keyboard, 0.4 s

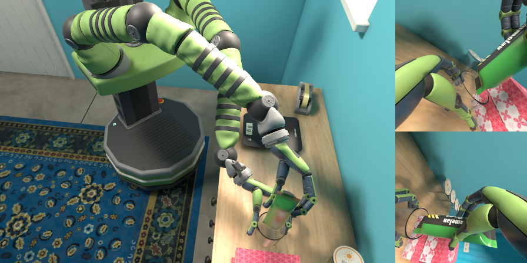R 203 642 291, -27 62 -74, 92 -5 -38, 50, tips 16 8 147, 23 73 144, 6 74 145. L 198 793 287, 1 33 -95, -100 0 -2, 83, tips 15 9 145, 23 -88 144, 6 -89 144. Camera 845, 0 77 63, 100 0 0

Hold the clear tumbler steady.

R> a1 f37 s2 i1 x15 L> x15
